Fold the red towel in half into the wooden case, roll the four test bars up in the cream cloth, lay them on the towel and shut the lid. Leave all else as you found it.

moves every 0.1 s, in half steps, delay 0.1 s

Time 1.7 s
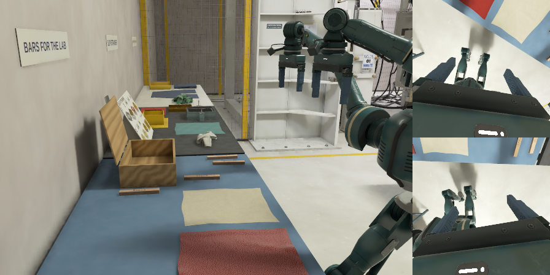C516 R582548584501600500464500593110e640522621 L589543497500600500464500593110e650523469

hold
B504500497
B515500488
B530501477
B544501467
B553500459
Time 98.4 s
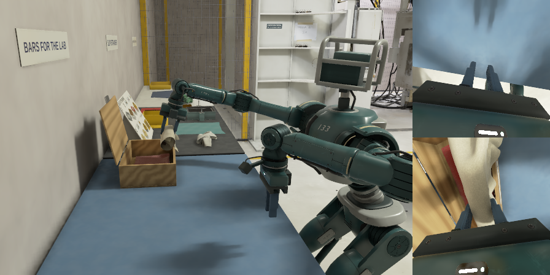C516 R458601608473596497596528511039e541568636 L546616464500600500490500600025e605571419

B510499500
B510499500
B510500500
B510500500
B510500500
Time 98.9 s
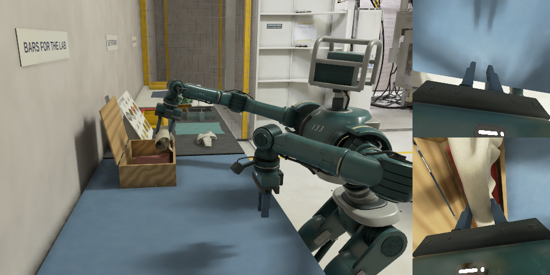C516 R453601608473596497596528511039e536568635 L540616464500600500490500600025e600571418

B509499500
B508499500
B506500500
B505500500
B503500500
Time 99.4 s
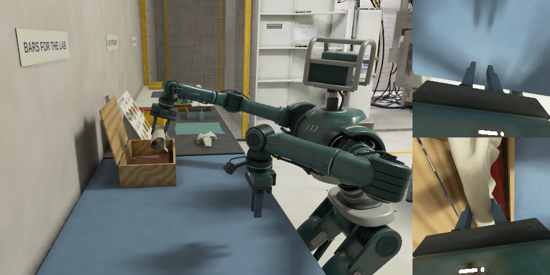C516 R448601608473596497596528511039e531568635 L536616464500600500490500600025e595571418

hold
B501500500
B502500500
B503500500
B505499500
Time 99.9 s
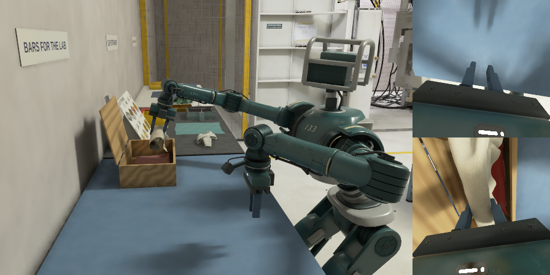C516 R447601608473596497595528511039e530568635 L535616463500600500490500600025e594571418

B507499500
B508500500
B509500500
B510499500
B510499499
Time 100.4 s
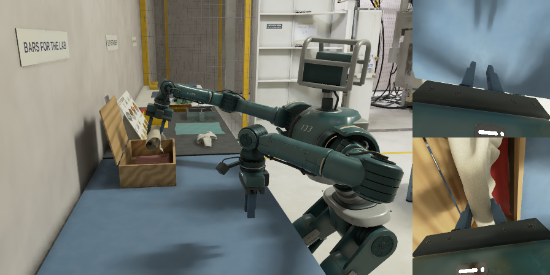C516 R443601608473596497596528511039e526568635 L531616463500600500490500600025e590571418

B510500499
B509500500
B509499501
B508499500
B507500500
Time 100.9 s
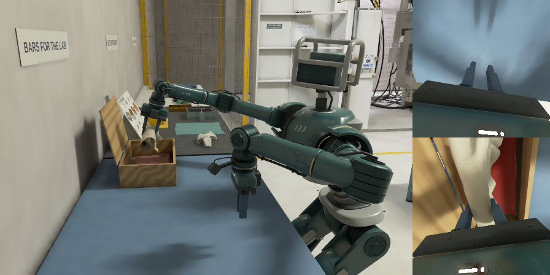C516 R438601608473596497596528511039e521568635 L525616463500600500490500600025e585571418

B505500500
B503500500
hold
hold
hold
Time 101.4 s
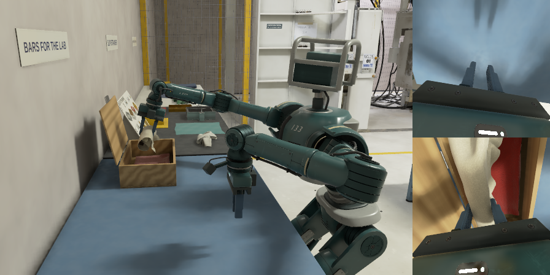C516 R435601608473596497596527511039e519568635 L523616463500600500490500600025e582571418

hold
hold
hold
hold
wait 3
R492530500499500504500
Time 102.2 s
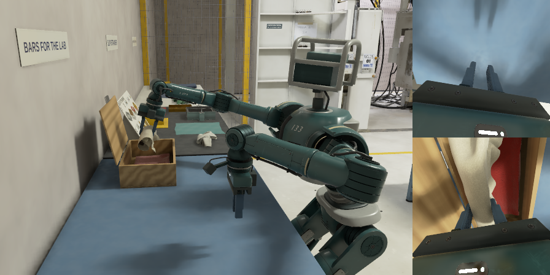C516 R436601608473596497596528511039e519568635 L523616463500600500490500600025e582571418

R485562497499500506500
R484578500501500504500
R487570499
R496562499500500500500
R504558499501502496500
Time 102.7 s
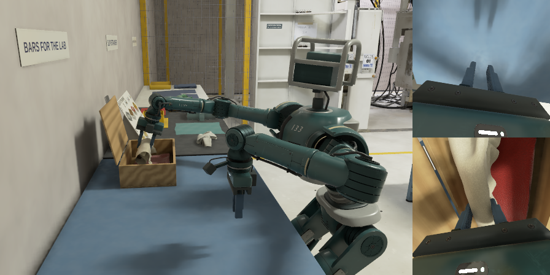C516 R432617607470595497595530511039e518575637 L523616463500600500490500600025e582571418

R513550501502500489500
R521542501501500485500
R525534502501500485500
R525530502502500483500
R523526503502500483500
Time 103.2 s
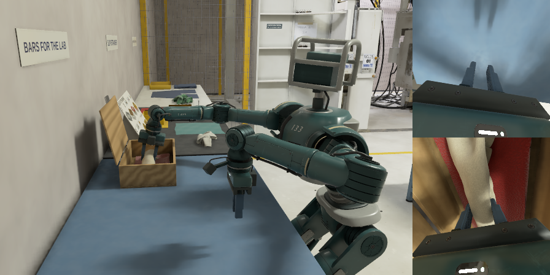C516 R437630608481598498598519511039e518581636 L523616463500600500490500600025e582571418

R519524502503500485500
R513518501
hold
hold
hold
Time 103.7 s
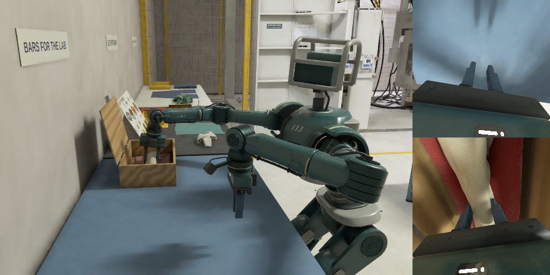C516 R440633608487599499599513511039e517582635 L523616463500600500490500600025e582571418

R504514501501500494516
hold
hold
hold
R502490501500500500500
R504460501
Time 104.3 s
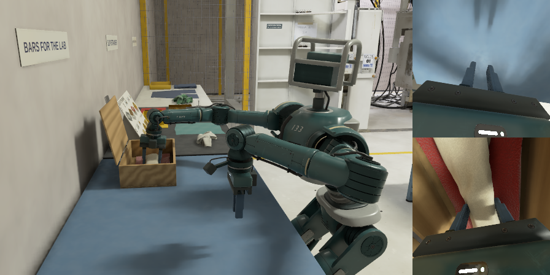C516 R440634608489599499599511511055e517582634 L523616463500600500490500600025e582571418

R506430501499500502500
R508414498499500504500
R506410501500500508500
R506406501499500513500
R507420502499500513500
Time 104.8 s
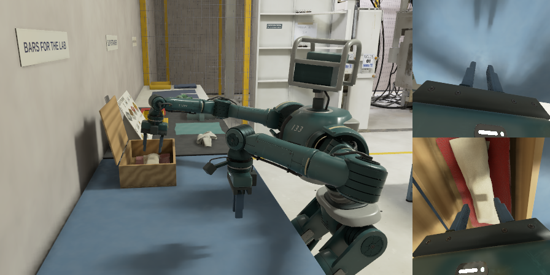C516 R441619608486599499598514511055e518575637 L523616463500600500490500600025e582571418

R504460501
R502492500499500502500
hold
R500500500
R496488501508494506506
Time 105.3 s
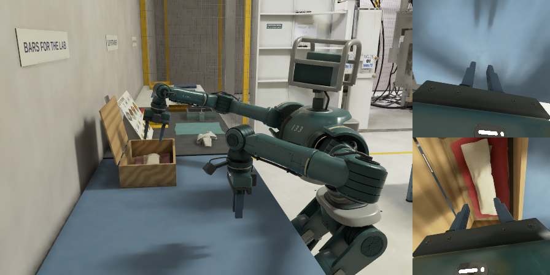C516 R443606608479598498597521511055e520571640 L523616463500600500490500600025e582571418

R489462498521478520500
R485440499532466529508
R483434498535462533500
R481436498537462532506
R481436498537462532500
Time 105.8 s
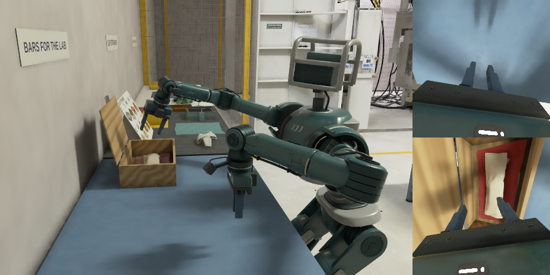C516 R440595608459591510586534537068e522566642 L523616463500600500490500600025e582571418

R481434498535462533506
R477436499535462533500
R470438497535462533500
R462442497537462532500
R456444496537462532505
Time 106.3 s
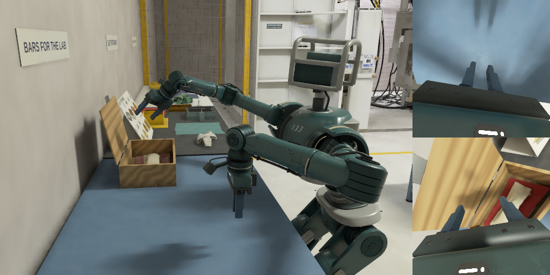C516 R433577607429568516554538575080e526561646 L523616463500600500490500600025e582571418

R452446495535464533500
R450446496533464533500
R448448496535462533500
R448448496535462533505
R448448496535462533500
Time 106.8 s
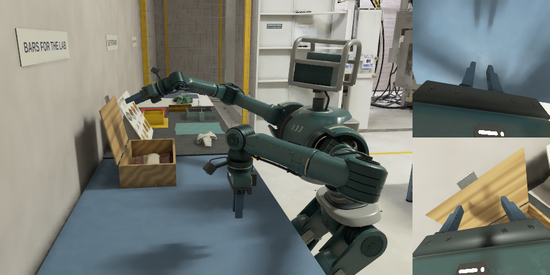C516 R422564606409541506517522596085e528562648 L523616463500600500490500600025e582571418

R458458496529468528500
R479480499514484515500
R494494499
hold
hold
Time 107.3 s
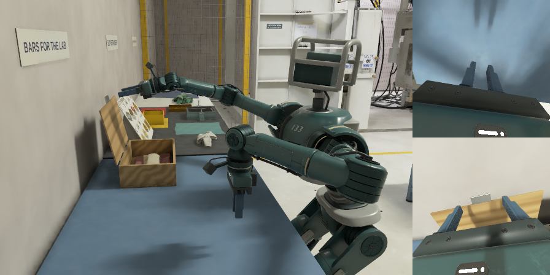C516 R412554605403521489489500599090e527563648 L523616463500600500490500600025e582571418

hold
R478506495500500500496
R458510489500498500493
R452512489
R457510494500500500497
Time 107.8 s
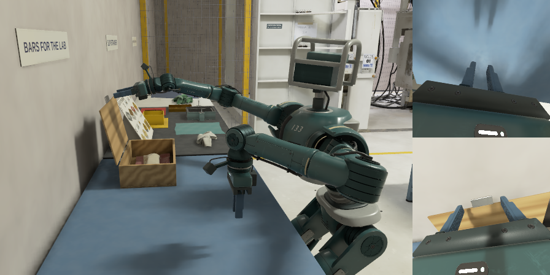C516 R406555603403521489488500599083e525563644 L523616463500600500490500600025e582571418

R464508494500500500500
R466508496
R468506497
R472506496
R483504498
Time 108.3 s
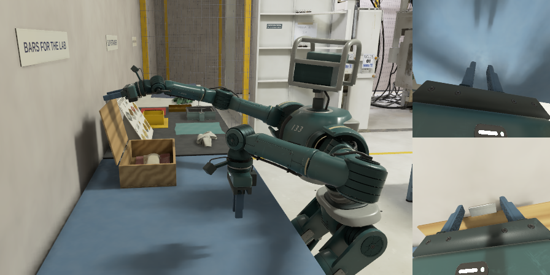C516 R396557602403521488488500599080e519564633 L523616463500600500490500600025e582571418

R494502499500500500497
R500498500
R500498500500500500476
hold
hold
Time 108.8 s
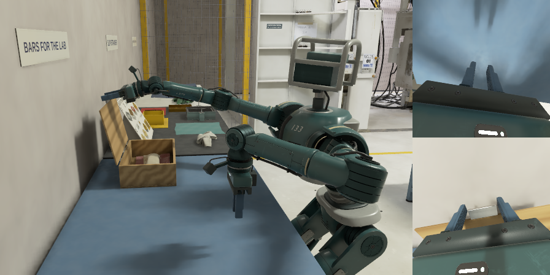C516 R394558602403521488488500599064e518565630 L523616463500600500490500600025e582571418

R501500498
hold
hold
R533498502501500496490
R569498506501500494500
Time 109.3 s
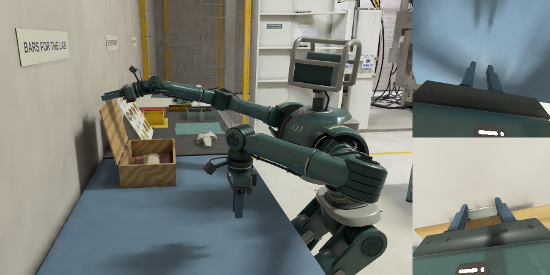C516 R394558602403521489488500599060e518565630 L523616463500600500490500600025e582571418

R586502508502498491500
R584510507502498489500e546488573
R580516508502500489500
R580522508501500487504
R578528508503498487490
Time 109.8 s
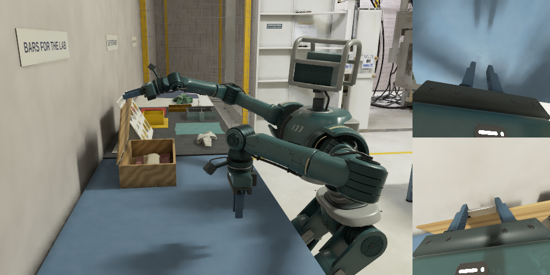C516 R416557604404526489489500599060e529562650 L523616463500600500490500600025e582571418

R576532509503498487490
R574538509501500487500
R572544508501500487500
R568550508501500487500
R563554507503498487500
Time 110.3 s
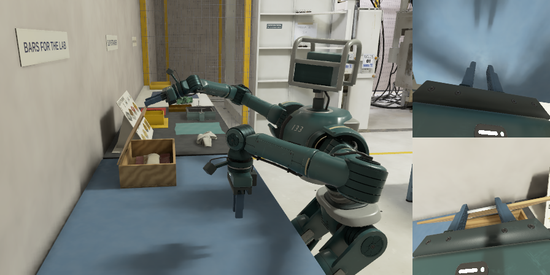C516 R437565607407535489488500599060e540564663 L523616463500600500490500600025e582571418

R560558508503500485500
R558562509503500485500
R553568508503500487500
R549570507503498487500e532516523
R543574506503500485500
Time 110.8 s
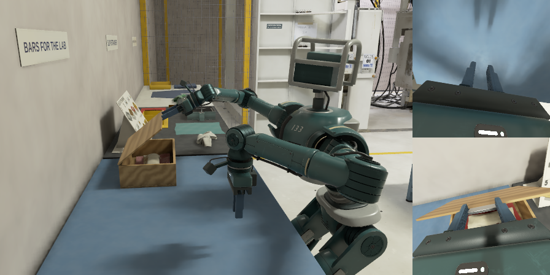C516 R456581609411545489488500599060e550570672 L523616463500600500490500600025e582571418

R537576508503500485500
R532576507503500485500
R526572506503500485500
R520566506503500487500
R514560505501500487500
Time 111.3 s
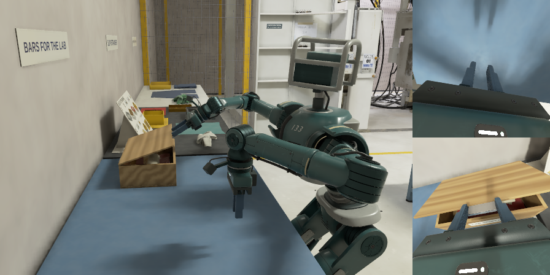C516 R465598610416554490488500599060e555575676 L523616463500600500490500600025e582571418

R509554504501500487500
R507546502501500487500
R505542503502500489500
R505536503502500489500
R503532503502500489500
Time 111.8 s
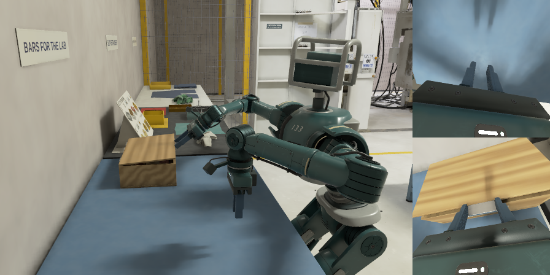C516 R467612610422562491488500599060e556578676 L523616463500600500490500600025e582570418

R502526501502500489500
R500516502
R500506502
R500504502501500498500
hold
R500504502501500498520
hold
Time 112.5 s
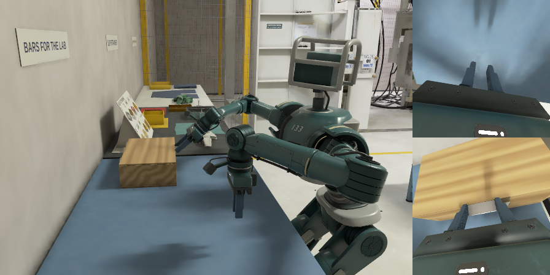C516 R468617611425566491488500599060e555578675 L523616463500600500490500600025e582570418

hold
hold
R501498498502500500505
R515486501
R530472503500500500505
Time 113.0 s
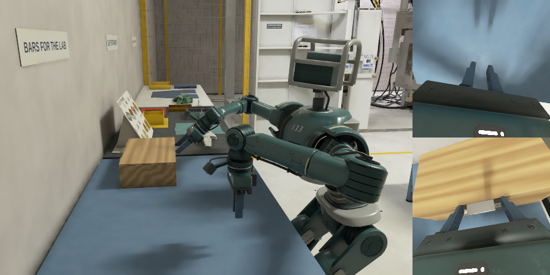C516 R468617611426567491488500599084e555578676 L523616463500600500490500600025e582571418

R538464505
R542460504500500500509
R544460504
R547456505500500500512
R551454506
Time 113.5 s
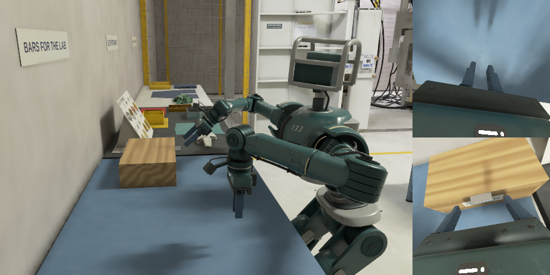C516 R478607612426567491488500599098e562578679 L523616463500600500490500600025e582570418

R550456504500500498500
R532472503
hold
hold
hold
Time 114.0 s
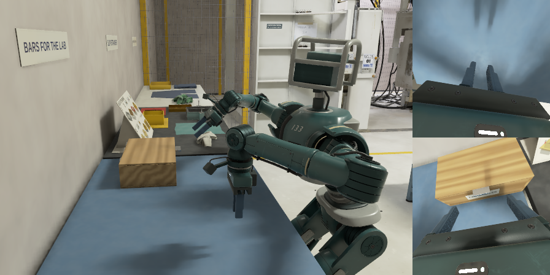C516 R488599613426567491488500599110e567578680 L523616463500600500490500600025e582571418

R500500500
hold
hold
hold
hold
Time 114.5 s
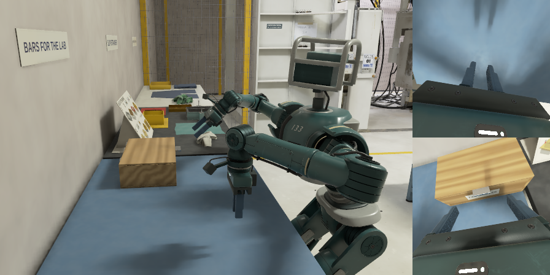C516 R488599613426567491488500599110e567578680 L523616463500600500490500600025e582570418

hold
hold
hold
hold
hold
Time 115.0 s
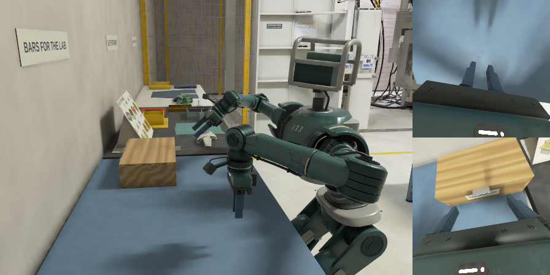C516 R488599613426567491488500599110e567578680 L523616463500600500490500600025e582570418

done
